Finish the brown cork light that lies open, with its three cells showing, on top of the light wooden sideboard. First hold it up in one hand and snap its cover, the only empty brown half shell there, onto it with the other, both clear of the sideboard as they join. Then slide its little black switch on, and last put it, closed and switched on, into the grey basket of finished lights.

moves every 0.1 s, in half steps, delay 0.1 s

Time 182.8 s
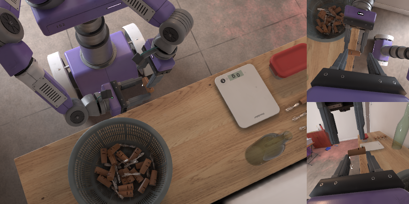C570 R497745352590517541541498409049e404683365 L497732356466593484457500590057e461660413

R495500493500504502500 L517492512
R489498487500510502500 L538484524
R484496478500514504500 L561476538498496504500
R481496472500518504500 L572470547495494508500e549480511
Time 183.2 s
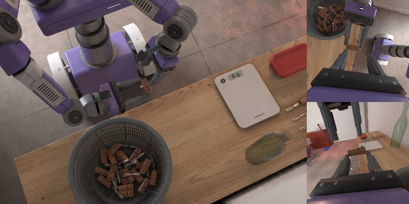C570 R495744350592518536537499407049e402681365 L502730359466593483457500590057e466658414

R473496461499526506500 L568472547491486515500
R468496453499532510500 L551480537486480521500
R466494451501532512500 L538486528484478523500
R466496451503532514500 L530490523484478523500
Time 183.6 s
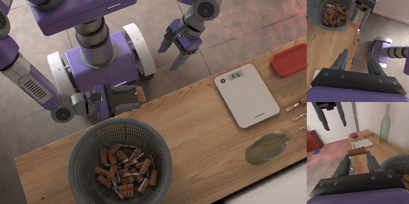C570 R490744343595522520521500402049e396677367 L514725368459587474448501586057e475654417

R469498449502532518500 L528492521484478523500
R471498449502530520500 L526490519484478523500e539490518
R474498451504528520500 L523492516486480519500e533494513
R474500451506528521500 L519494514489484515500e527494511
